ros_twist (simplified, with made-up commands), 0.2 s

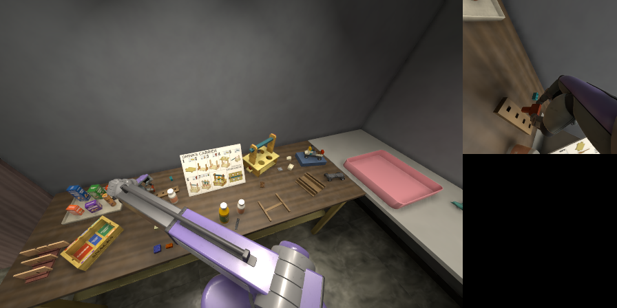R 723 433 108, -1 -50 -86, 100 -3 1, 3, tips 15 30 121, 17 64 123, 7 32 70, -8 28 65, -17 31 57. Base. Camera 36 147 897, 70 -23 -67, -31 -95 0

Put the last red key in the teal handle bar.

twist: {linear: {x: 0.012, y: -0.087, z: 0.104}, angular: {x: 0.00, y: 0.01, z: 0.09}}
gripper: {position: 0.000}
thumb: {thumb_x: 0.000, thumb_y: 0.000, thumb_z: 0.000}
index: {index_x: 0.000, index_y: 0.000, index_z: 0.000}
middle: {middle_x: 0.000, middle_y: 0.000, middle_z: 0.000}
ring: {ring_x: 0.000, ring_y: 0.000, ring_z: 0.000}
little: {little_x: 0.000, little_y: 0.000, little_z: 0.000}
cmd_vel: {linear: {x: 0.000, y: 0.000}, angular: {z: 0.00}}
